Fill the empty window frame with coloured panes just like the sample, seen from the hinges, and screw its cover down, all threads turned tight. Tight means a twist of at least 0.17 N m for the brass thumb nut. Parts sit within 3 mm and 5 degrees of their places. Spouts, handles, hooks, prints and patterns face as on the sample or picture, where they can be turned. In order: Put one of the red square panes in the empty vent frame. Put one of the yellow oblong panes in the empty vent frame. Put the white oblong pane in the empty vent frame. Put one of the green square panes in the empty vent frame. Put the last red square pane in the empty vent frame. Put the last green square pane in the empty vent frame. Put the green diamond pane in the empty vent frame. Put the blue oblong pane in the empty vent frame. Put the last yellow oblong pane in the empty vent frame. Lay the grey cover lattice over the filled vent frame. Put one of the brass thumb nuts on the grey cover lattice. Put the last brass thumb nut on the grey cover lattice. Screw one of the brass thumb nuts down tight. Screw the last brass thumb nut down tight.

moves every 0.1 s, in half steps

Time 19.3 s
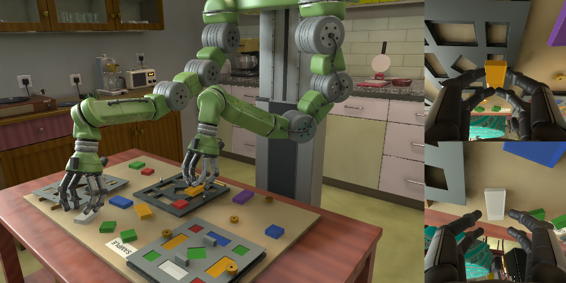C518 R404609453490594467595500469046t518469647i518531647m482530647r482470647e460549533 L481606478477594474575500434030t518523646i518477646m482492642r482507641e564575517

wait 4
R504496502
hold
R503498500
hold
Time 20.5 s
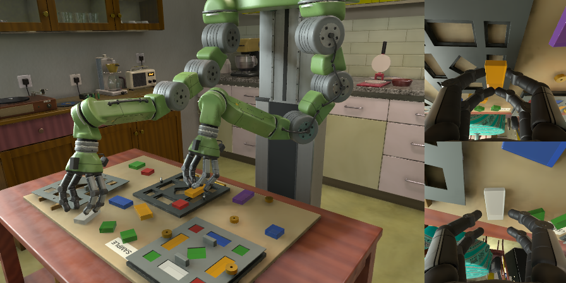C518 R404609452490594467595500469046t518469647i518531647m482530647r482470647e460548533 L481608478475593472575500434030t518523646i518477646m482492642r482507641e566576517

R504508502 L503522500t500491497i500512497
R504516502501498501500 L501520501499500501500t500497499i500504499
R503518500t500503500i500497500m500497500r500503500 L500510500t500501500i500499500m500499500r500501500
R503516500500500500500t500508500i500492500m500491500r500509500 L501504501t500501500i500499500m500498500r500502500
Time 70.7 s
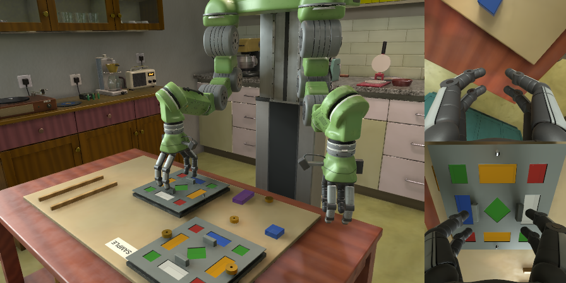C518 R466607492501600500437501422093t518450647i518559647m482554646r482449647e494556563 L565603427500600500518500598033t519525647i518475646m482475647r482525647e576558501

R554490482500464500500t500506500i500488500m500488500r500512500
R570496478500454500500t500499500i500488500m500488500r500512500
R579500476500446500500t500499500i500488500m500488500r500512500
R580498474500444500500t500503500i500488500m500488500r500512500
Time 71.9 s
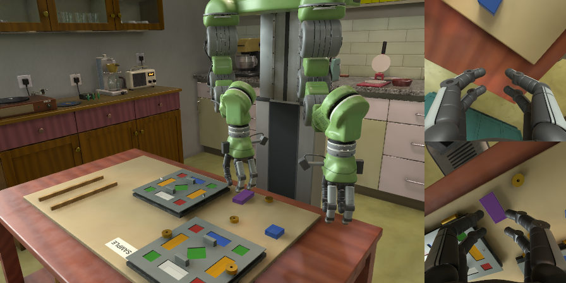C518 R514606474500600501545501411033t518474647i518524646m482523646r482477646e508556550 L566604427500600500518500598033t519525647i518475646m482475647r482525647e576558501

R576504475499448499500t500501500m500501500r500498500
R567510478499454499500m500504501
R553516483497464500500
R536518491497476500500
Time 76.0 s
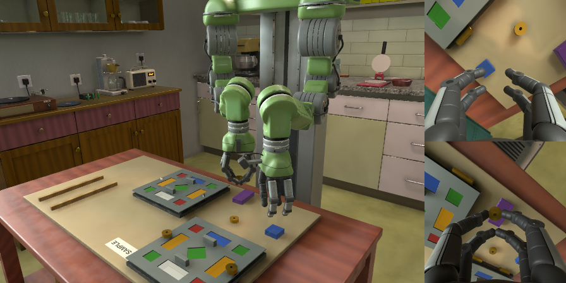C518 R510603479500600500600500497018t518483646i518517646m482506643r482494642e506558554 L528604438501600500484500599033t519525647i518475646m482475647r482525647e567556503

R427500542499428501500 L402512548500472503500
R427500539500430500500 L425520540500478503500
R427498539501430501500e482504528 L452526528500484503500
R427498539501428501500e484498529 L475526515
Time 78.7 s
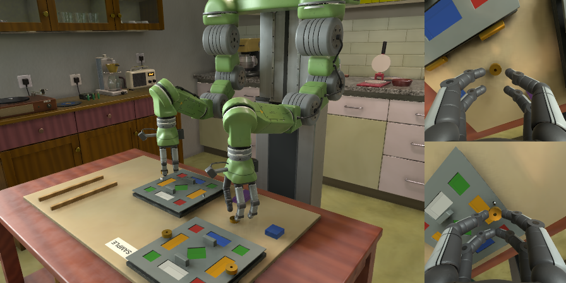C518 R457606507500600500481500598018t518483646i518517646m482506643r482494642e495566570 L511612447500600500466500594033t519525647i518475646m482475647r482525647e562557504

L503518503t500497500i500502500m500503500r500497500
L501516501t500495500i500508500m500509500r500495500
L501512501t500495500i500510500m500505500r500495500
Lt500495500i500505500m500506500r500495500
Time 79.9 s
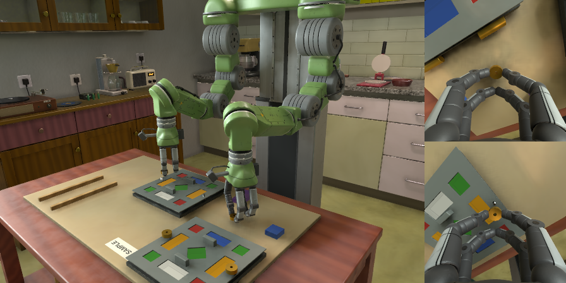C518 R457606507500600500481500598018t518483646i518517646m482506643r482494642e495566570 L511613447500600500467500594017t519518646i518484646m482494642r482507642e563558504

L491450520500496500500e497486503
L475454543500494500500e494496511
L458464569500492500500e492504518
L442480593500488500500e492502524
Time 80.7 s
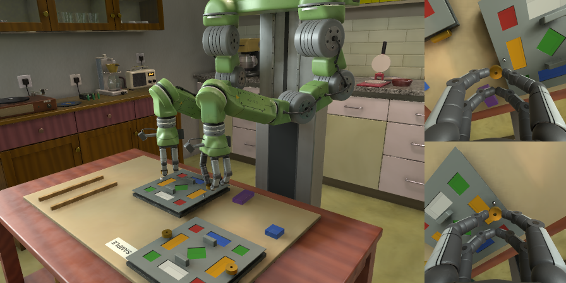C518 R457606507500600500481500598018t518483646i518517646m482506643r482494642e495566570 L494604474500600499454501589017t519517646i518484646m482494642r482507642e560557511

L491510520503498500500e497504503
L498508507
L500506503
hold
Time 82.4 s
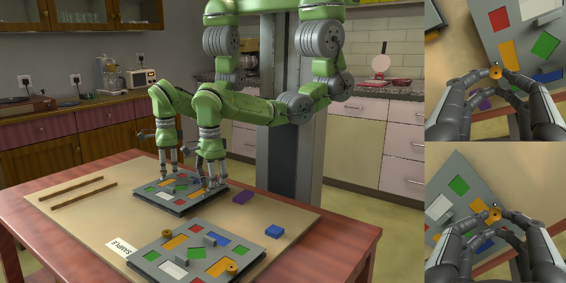C518 R456606507500600500481500598018t518483646i518517646m482506643r482494642e494566570 L492606476500600500454500589017t519517646i518484646m482494642r482507642e559558511

R487504498 L490506495
R492506500 L494506497
R497508500 L499506499
R500506500 L500506500
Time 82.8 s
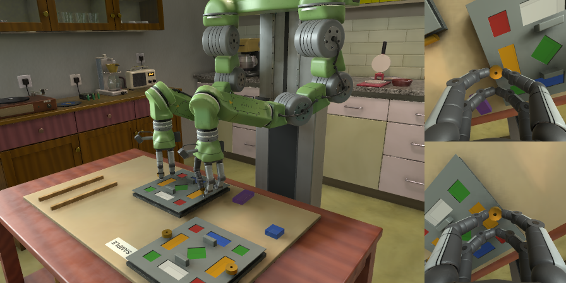C518 R454608506500600500481500598018t518483646i518517646m482506643r482494642e493567569 L490608475500600500454500589017t519517646i518484646m482494642r482507642e557558510

R501506501 L501508501
R501506501 L501508501499500501500
R501506501500504500500 L503508500499504501500
R501504499500526500500 L504506499500524500500
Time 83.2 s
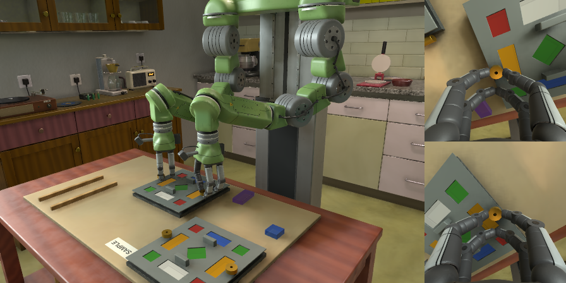C518 R454610506500600500485500599018t518483646i518517646m482506643r482494642e493568569 L490610475500600500456500590017t519518646i518484646m482494642r482507642e558560511

R502500493500552500500 L504500493500550500500
R500500489500582500500 L505500487500582500500
R498500486500606500500 L503500483499606499500
R495498486499616501500 L501500483499616499500
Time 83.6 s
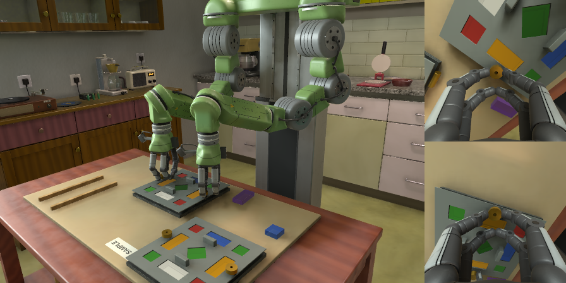C518 R454610503500600500548500588018t518483646i518517646m482506643r482494642e493565567 L491610472500600500519500598017t519518646i518484646m482494642r482507642e557562509

R490500487499620501500 L496500484499620499500
R486500491500620500500 L492502486500620500500
R486498494500620500500 L489500488500620500500
R484500498500618500500 L487500493499620499500
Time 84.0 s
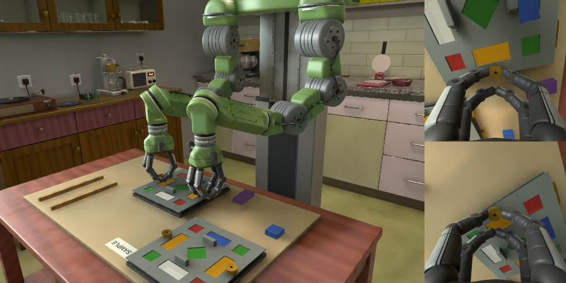C518 R450610501500600500598500518018t518483646i518516646m482506643r482494642e491560565 L488610469500600500588500547017t519517646i518484646m482494642r482507642e554565507

R483500502499620499500 L486500497499620499500
R484498507500620500500 L484500501500620500500
R487498510500620500500 L484502504500620500500
R488500514500620500500 L486500508499620499500
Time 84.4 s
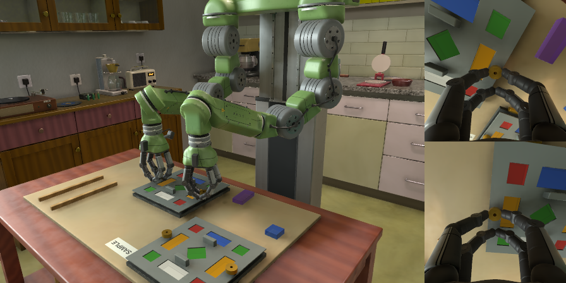C518 R447610502500600500576500436018t518483646i518517646m482506643r482494642e490555565 L484610469500600500592500462017t519516646i518483646m482494642r482507642e550567505

R491500517500618500500 L490500512497620500500
R495500518500620500500 L492502515499620501500
R499500520500620500500 L494502517500620500500
R504500521500620500500 L499502520499620499500e497504506
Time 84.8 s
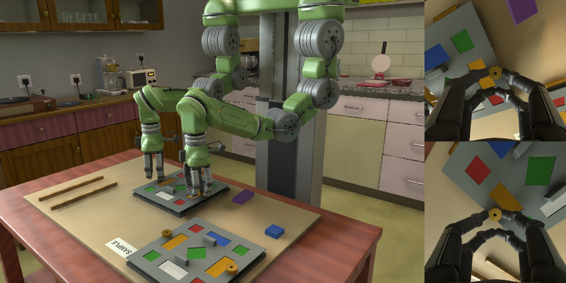C518 R445610505500600499498499400017t518484646i518517646m482506643r482494642e490551568 L482610472500600500528500404017t519516646i518483646m482494642r482507642e548570506

R508500520500618500500t500511496i500483493r500505498e505492509 L502502520499620499500e503500509
R511500517500618500500 L508502520500620500500t500490496i500518492
R515500516500620500500e507560510 L512502519500620500500e511502509
R518500513500620500500 L515502516500620500500e514498509
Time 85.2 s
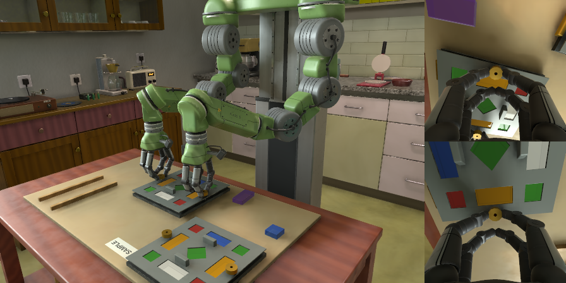C518 R447610509500600499422499438017t518484646i518517646m482506643r482494642e492554571 L482610476499600500444499417017t519517646i518484646m482494642r482507642e549570507

R520498509500620500500e507532507 L518500513499620499500i500517494e515496510
R521500505501620499500e506520503 L520502509499620499500e517498509
R521500502501620499500e504518502 L521502505500620500500e508498503
R520500498500620500500 L523500501500620500500
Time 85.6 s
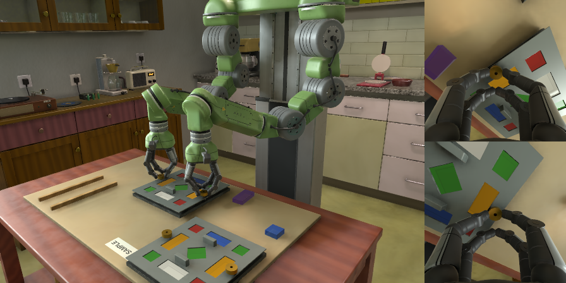C518 R451610510500600500402500521017t518484646i518517646m482506643r482494642e494559572 L486610478500600500400500491017t519518646i518484646m482494642r482507642e552570509

R519500493500616500500 L523502498500616500500
R514500492500594500500 L519502496500594500500
R510500493500568500500 L511500495500568500500
R506500497500538500500 L507500496500536500500
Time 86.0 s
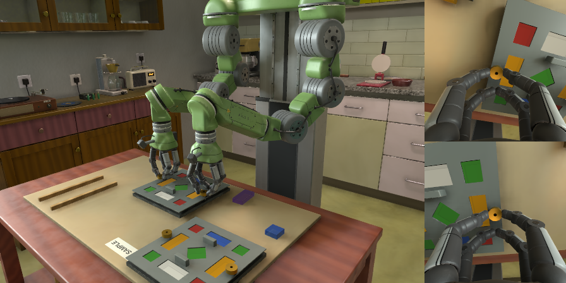C518 R453610508500600500433500574017t518484646i518517646m482506643r482494642e495555573 L489610477499600500414499551017t519518646i518485646m482494642r482507642e554573509

L504500499500512500500
hold
hold
Rt501511496i499483493
Ri499483493
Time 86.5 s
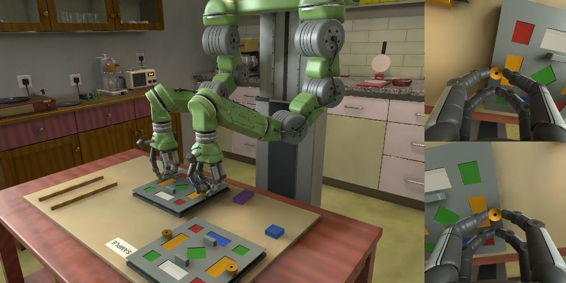C518 R453610508500600500435500576017t518483646i518517646m482506643r482494642e495555573 L489610477499600500415499553017t519518646i518485646m482494642r482507642e554573509

Ri499483493
Ri499483494
Rt500508497i499487495m500496498r500504498 Lt500490497i500511496m500504499r500496499
R501500501500496500500t500503499i500495498m500499499r500501499 L501502501500496497500t500497499i500504499m500501500r500499500
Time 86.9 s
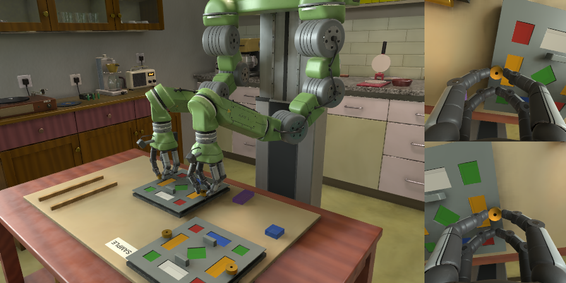C518 R453610508500600500434500576018t519483646i518517646m482506643r482494642e495555573 L489610477499600500415499553018t519519647i518485646m482494643r482507643e554573509

R501500501500488500500t500499500i500501500m500501500r500499500 L500500500500488497500t500501500i500499500m500499500r500501500
R497498503500468500500t500499500i500501500m500501500r500499500 L497500503500468500500t500501500i500499500r500501500
R494496505500446500500t500498500i500501500m500502500r500498500 L494498505501446501500t500501500i500498500m500498500r500502500
R490496507500418500500t500498500i500502500m500502500r500497500e499502499 L490496504500416500500t500502500i500498500m500497500r500503500e492494497
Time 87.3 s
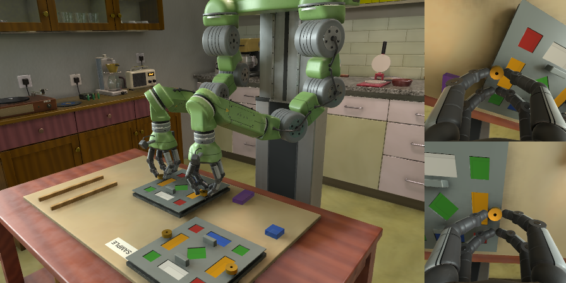C518 R452610509500600500415500552023t519480646i518520646m482508643r482492642e495556573 L488610477500600500403500525023t519522647i518483646m482492643r482509643e554571509

R487496507500394500500t500495500i500505500m500508501r500492501 L484494501500392500500t500504500i500494500m500492501r500508501e489484497
R484496504500384500500t500495500i500505500m500511503r500489503 L483496499499384501500t500504499m500489502r500510502e490474498
R482496501500380500500t500498500i500503500m500511503r500489503 L483496497499382501500t500502500m500489503r500510503
R483500497500380500500m500508502r500492502 L485500492501380501500t500499500m500491503r500508503
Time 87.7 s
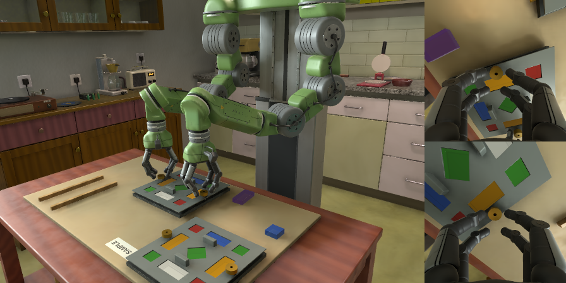C518 R448609510500600500405500470032t519476646i518524646m482519645r482481645e493557572 L484609476500600500418500443032t519525647i518478646m482481645r482519645e552567509

R486498494500380500500m500505501r500495501 L489498488501380501500i500499500
R488498490499380501500m500503501r500497501 L492498486500380500500m500497501r500503501
R490498487499380501500m500502501 L495498486500380500500
R493498484501380501500 L499498484499382501500m500499500
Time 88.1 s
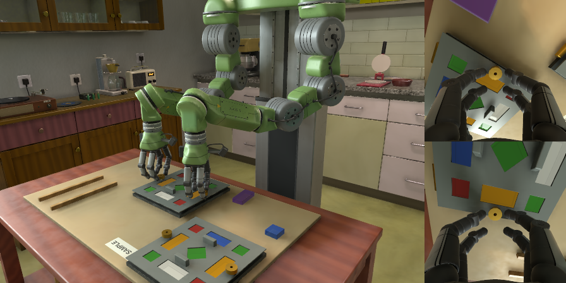C518 R445609507500600500463500407031t519477646i518524646m482523647r482477646e491561569 L482609473500600500492500400031t519524647i518477646m482477646r482523647e550562507

R498498483501380501500 L503498483499380501500
R502498482500380500500 L508498482500380500500
R506498483500382500500 L510498485501382501500
R510498485500382500500 L513498488500382500500e507488499
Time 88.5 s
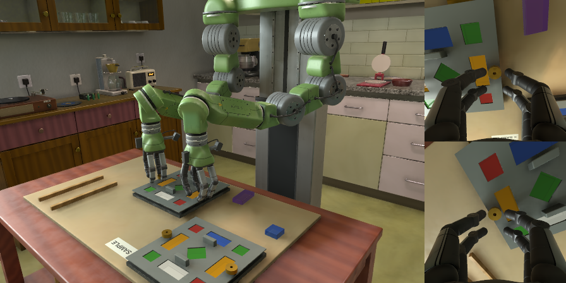C518 R446609503500600500548500412031t519477646i518524646m482523647r482477646e489564565 L483609470500600500572500431031t519524647i518477646m482477646r482523647e550557506

R513498488500380500500 L517498492500380500500
R516498491500380500500 L520498495500380500500
R517498492500380500500e500506494 L520498498500380500500e514490503
R520500498500380500500e506512500 L518500502500380500500e514492506
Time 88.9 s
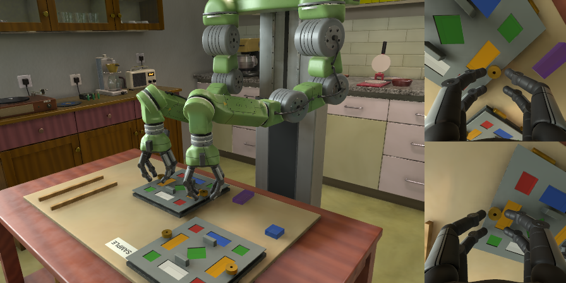C518 R449609501500600500598500482031t519477646i518524646m482523647r482477646e489567563 L487609468500600500599500513031t519524647i518477646m482477646r482523647e553555507

R520498501500382500500e507510504 L517498506499382501500e514500506
R518498505500380500500e510504507 L517498512500380500500e514508509
R517498509500380500500e510500510 L515498513501380501500e513508507
R515500513500380500500e510502513 L512500516500380500500e511508509
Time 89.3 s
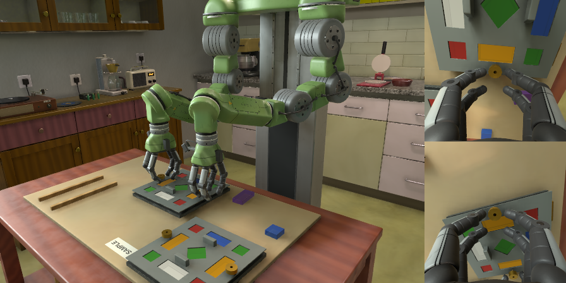C518 R452609502500600500576500565031t519477646i518524646m482523647r482477646e491568565 L490609470500600500553500585031t519524647i518477646m482477646r482523647e556555509

R514500515500382500500e508502514 L509500519500382500500e508508509
R511502517500380500500e508502514 L504502521500380500500e507504507
R507502519500386500500t500501500i500498500m500499500r500501500e505500509 L499502520500384500500r500499500e503506506
R501500516500406500500t500504499i500495499m500494498r500506499 L498502516500406500500t500495499i500506499m500506499r500494499e501502504
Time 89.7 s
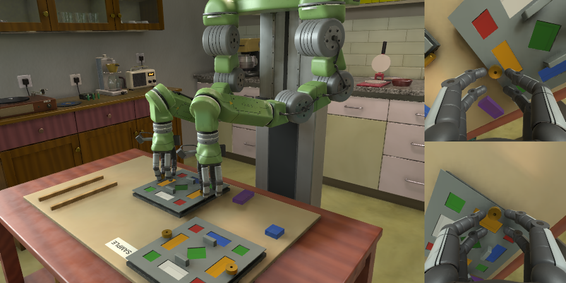C518 R454610505500600500501500600030t519477646i518523646m482523647r482477646e493568568 L491610474500600500471500596030t519523647i518477646m482477646r482523647e558557511

R500502511500432500500t500501500i500499500m500499500r500501500e500506503 L498502510501432501500t500498500i500501500m500501500r500499500e500496503
R500500506500462500500t500504499i500494498m500493498r500506498 L497500506501462501500t500495498i500507498m500507498r500493498
Rt500499501i500501501m500502501r500498501 Lt500501500i500498500m500498500r500502500
Rr500498501 L501498501i500498501m500498501
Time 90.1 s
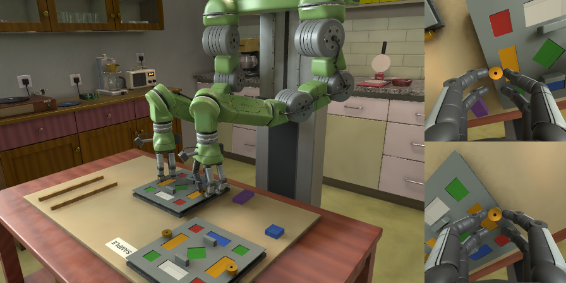C518 R454610506500600500477500597025t519479646i518520646m482519646r482480646e493569569 L490610475500600500449500586024t519520646i518480646m482480646r482519646e558556511

Rt500498501 Li500497501r500504501
hold
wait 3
R503498500
hold
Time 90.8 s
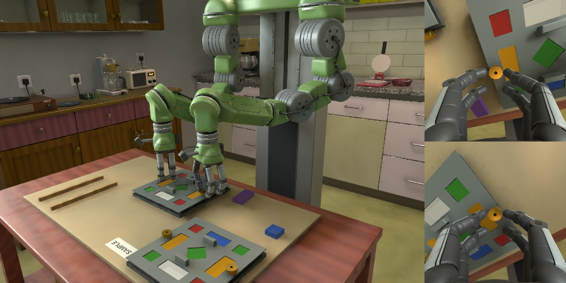C518 R454610506500600500477500597028t519478647i518522647m482522647r482479647e493569569 L490610475500600500449500586027t519521646i518478646m482478647r482522646e558556511

hold
R501500501
hold
R500498500500504500500t500504500i500497500m500497500r500503500 L501500501500504500500t500498500i500502500m500503500r500498500
R503498497500522500500t500506500i500495500m500495500r500505500 L503500497499522499500t500496500i500505500m500506500r500495500
R503498494499548501500t500506500i500495500m500495500r500505500 L506498495499548499500
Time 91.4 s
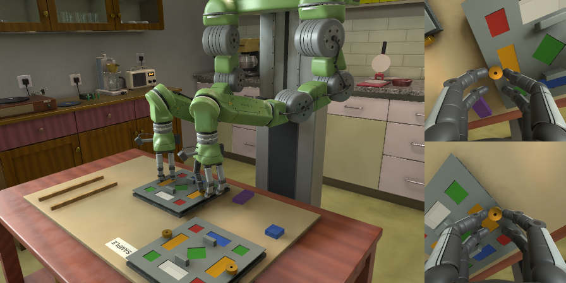C518 R454610506500600500489500599022t519482647i518519647m482519647r482482647e493569569 L490610475500600500460500591022t519519646i518481646m482482647r482519646e558556511

R502498490499576501500t500501500i500498500m500495500r500505500e496498493 L505498490500576500500t500496500i500505500m500505499r500495500e499502499
R499500487499600499500t500507497i500491496m500492497r500508497e495494489 L503500486500600500500t500499500i500501500m500502499r500499500
R495500486499610499500t500514494i500482492m500484493r500516493 L501500483500610500500t500494498i500510496m500510496r500491497
R492498486500612500500t500518492i500476489m500479490r500521490 L498500483500612500500t500488495i500520491m500518492r500483492
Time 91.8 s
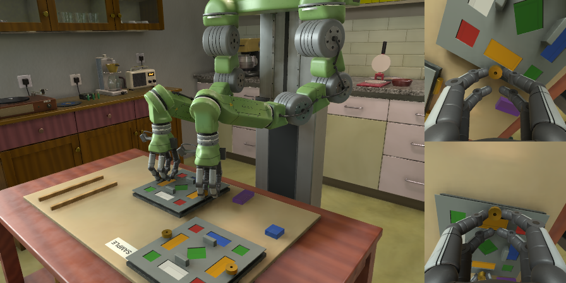C518 R453610503500600500558500582018t518483647i518517646m482507643r482494643e492567567 L491610472500600500531500595019t519518646i518483646m482489644r482512645e557558510

R489498488500612500500m500485492r500515492 L495498486500612500500t500484493i500525489m500521490r500479490
R487498493500612500500t500519492i500476490m500487494r500513494 L492498488500612500500i500523490m500514493
R486498497500612500500r500512494 L489498491500612500500t500483493i500524489m500513494r500487494
R486498500500612500500 L486498494500612500500
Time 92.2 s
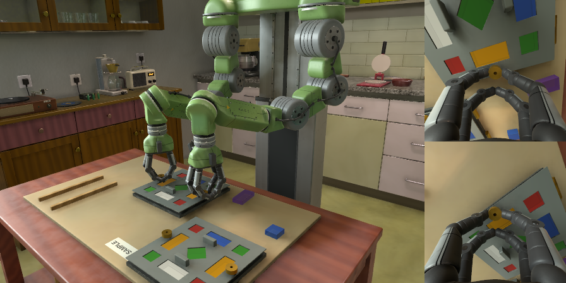C518 R450610501500600500599500512017t518484646i518517646m482506642r482495642e491562565 L488610469500600500591500541017t519516646i518483646m482495642r482506642e554561507

R486498502500612500500 L484498498499612501500
R486498505500610500500 L486498502499612501500
R487498510500612500500 L486498505500612500500
R490498512500612500500t500518493i500477491m500489495r500511495 L486498508500612500500
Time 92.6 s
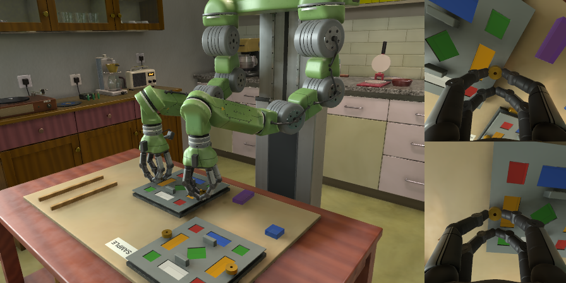C518 R446610502500600500576500435017t518484646i518517646m482506642r482495642e490557565 L484610469500600500592500461017t519516646i518483646m482496642r482507642e551563506

R492498515500612500500 L487498512500612500500
R494498517500612500500t500517493i500478491m500490495r500510495 L490498515500612500500
R498498518500610500500t500516493i500480491m500491496r500509496 L494498517500610500500
R501498518500610500500t500514494i500482492m500494497r500507497 L495498518500612500500
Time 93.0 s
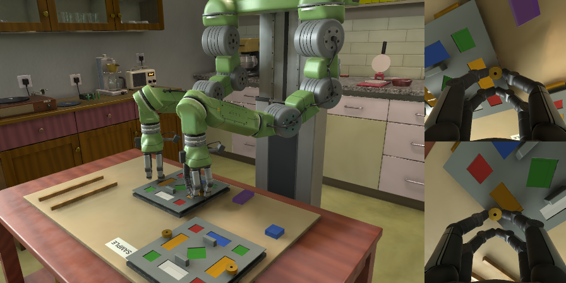C518 R445610505500600500504500400017t518484647i518517647m482506643r482494643e490553567 L482610471500600500534500406017t519516646i518483646m482496642r482507642e549566506

R505500517500612500500t501513495i500483493m500495498r500505498 L499498520500612500500
R508498517500612500500t501512495i499484494m500496498r500504498e503488506 L505498520500612500500e498522504
R512498516500612500500i499485494 L508498517500612500500e503516506
R515500513500608500500t500509497i499488496m500497499r500503499e507498507 L509498516500608500500t500487495i500518493m500510496r500490496e507504507
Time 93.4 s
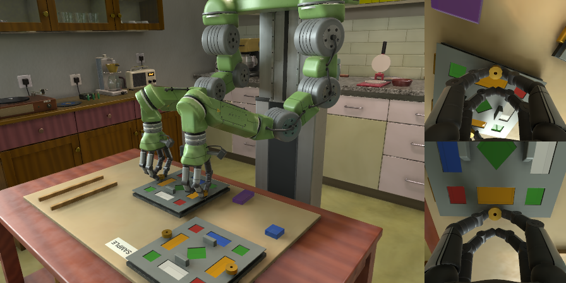C518 R446610509500600500429500429018t519483647i518517647m482506643r482494643e492550570 L482610475500600500453500411017t519517646i518483646m482496642r482507642e549570507

R514500509500588500500t500503499i500496499m500499500r500501500 L512498513499588499500t500496499i500506498m500503499r500496499
R513498505500560500500t500499500i500501500m500501500r500499500 L510498507499560499500t500501500i500499500m500499500r500501500
R506498500500512500500t500499500m500501500e497562497 L504498502500510500500t500501500e503488500
R497496497500464500500t500498500i500501500m500502500r500498500 L499496496500464500500t500501499i500498499m500499499r500502499e500478500
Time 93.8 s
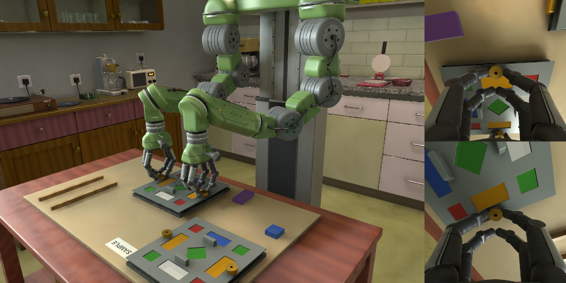C518 R448610509500600500412500452021t518482647i518519647m482508643r482492643e493555571 L483610476500600500431500428021t519519647i518482646m482494643r482508643e550569508

R490496493500422500500t500497500i500501500m500502500r500498500 L496496490500424500500t500501500i500498500m500498500r500502500
R489494488500398500500t500495500i500505500m500508501r500492501 L493494487501398501500t500505499i500495500m500492501r500508501
R492498488499388501500t500495500m500512502r500489502 L498498486501388501500t500504500i500495501m500487503r500510503
R495498486499388501500i500503499m500511502r500489502e489520483 L501498483500386500500m500487503r500511503
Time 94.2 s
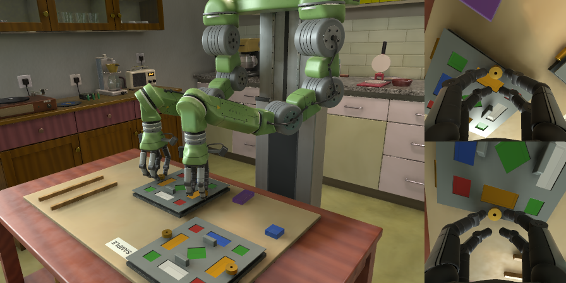C518 R445609507500600499468499405031t518477647i518524647m482516645r482484645e491560568 L482609473500600500498500400030t519523646i518477646m482485644r482517645e549564507

R499498484501386501500t500499499m500508502r500492502e489520480 L505498485500386500500m500490502r500508502
R503498483501386501500m500505502r500495502e492518483 L508498485500386500500m500494501r500505501
R506498483500386500500m500503501r500497501e493518484 L510498485500386500500m500497501
R509498486500386500500 L513498488500386500500
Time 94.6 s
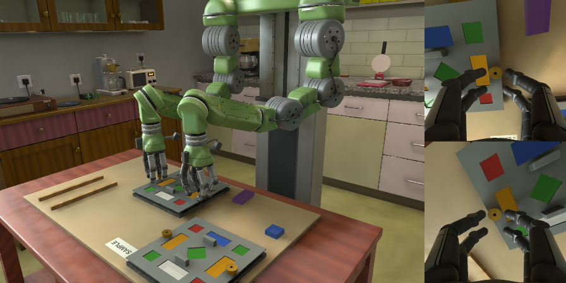C518 R446609503500600500550500413031t518476646i518524646m482523647r482478646e489565565 L483609470500600500573500432031t519524646i518476647m482477646r482523646e550561506

R513498488500388500500m500501500r500499500 L517498492499386501500
R516498491499386501500r500499500e499506493 L519498493499386501500e514490503
R516498493499386501500 L518500499500386500500e513490505
R519500496500386500500 L518498502500386500500e513486505
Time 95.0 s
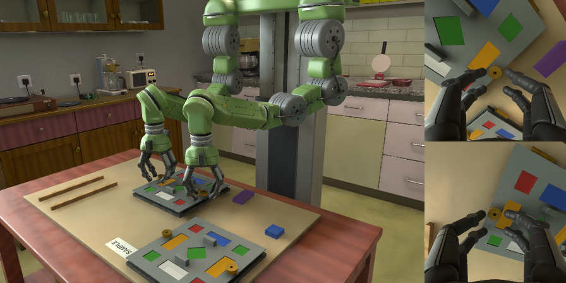C518 R449609501500600500598500480032t518476646i518524646m482523647r482477646e489567564 L487609469500600500599500510031t519524646i518476647m482477646r482523646e553558507

R518500499500386500500e502508496 L520500506500386500500e515488508
R518498505500388500500e507504504 L517498509500388500500e515490508
R518498508500388500500e510502510 L514498512500386500500e514494509
R517500512500386500500e510500513 L512500516500386500500e513504507
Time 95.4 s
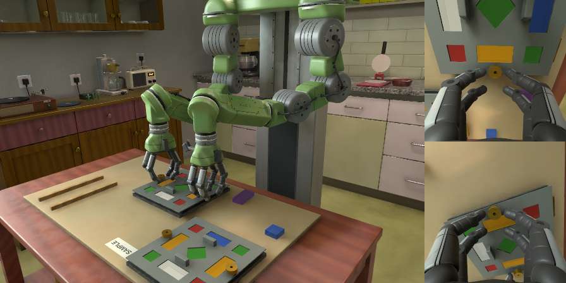C518 R452609502500600500580500559032t518476646i518524646m482523647r482477647e491568564 L490609470500600500558500581031t519524646i518476647m482477646r482523646e556556509

R514500515499386501500e510500513 L511500517500386500500e511510509
R509500516499386501500e508506514 L505500517499386501500e508504509
R508502517500386500500e504504507 L501502518500386500500e505504506
R504502519500390500500t500502500i500498500m500499500r500501500 L498502518501390501500t500498500i500502500m500501500r500499500e503498506
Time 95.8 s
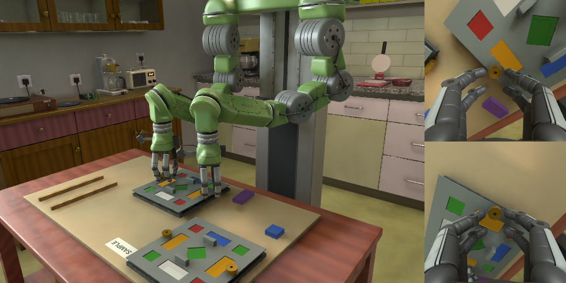C518 R454610505500600500509500600031t518476646i518524646m482523647r482477647e493569568 L491610474500600500479500598031t519524646i518476647m482477646r482523646e558557510

R501502516500410500500t500503499i500495499m500494498r500506498e501510504 L497502514500410500500t500496499i500506499m500506499r500495499e501500504
R498500510500434500500t500501500i500499500m500499500r500501500e500502503 L498500510500434500500t500499500i500501500m500501500r500499500e499504501
R500500506500464500500t500503499i500494498m500493498r500506498 L497498506500464500500t500495499i500507498m500507498r500493498
Rt500509498i500487496m500486496r500513496 L500500503500488500500t500501501i500498501m500498501r500502501
